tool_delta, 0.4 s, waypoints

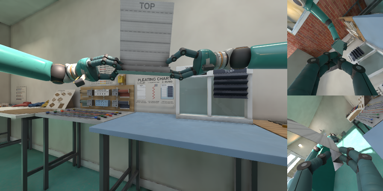R 95 -106 396, -99 9 11, 13 73 67, 20, tips 0 -19 145, 12 18 146, -12 18 147. L -85 -99 381, 99 -8 -11, 14 68 72, 0, tips 0 2 143, 12 -1 145, -12 -2 145. Base. Head 0 0. Camera 982, 0 0 100, 100 0 0

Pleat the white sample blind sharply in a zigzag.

R499504502505501483489t500506500i500494500m500492500 Lt500481488i500515492m500517490 B500500500
